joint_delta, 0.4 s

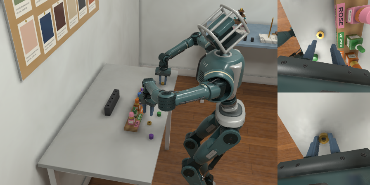R joints 79 65 -99 108 -101 74 -45, 411 -312 15, 0 0 -100, 100 0 0, 26. L joints 94 44 -105 109 -91 77 -47, 428 170 81, 0 0 -100, 92 -38 0, 41. Torso joints 389. Base. Camera 141 1683 1208, 19 -82 -54, -98 -22 0

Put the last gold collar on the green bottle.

R499499500499500499500474 L454513476508447464634500
